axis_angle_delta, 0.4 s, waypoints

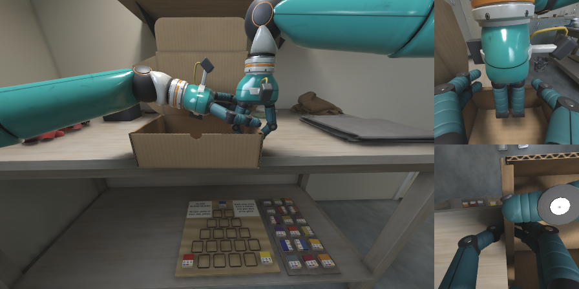R 520 -101 830, -1 0 -100, 4 100 0, 3, tips 0 -7 143, 12 13 145, -12 13 145. L 524 -89 895, -4 -96 -26, -99 7 -11, 86, tips 0 52 145, 12 -51 147, -12 -51 147. Base. Camera 190 -4 963, 92 -3 -39, -4 -100 0

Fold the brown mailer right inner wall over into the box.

right position: 2.5 0.0 -0.1; rotation: -0.08 0.24 0.97 0.3; gripper: 0.0; thumb: 0.0 2.0 -1.2; index: 0.0 -1.8 -0.8; middle: 0.0 -1.8 -0.9
left position: 0.3 6.8 2.7; rotation: 0.99 -0.12 0.00 1.9; gripper: 8.6; thumb: 0.0 0.1 0.0; index: 0.0 0.0 0.0; middle: 0.0 0.1 0.0
base: 0.0 0.0 0.0
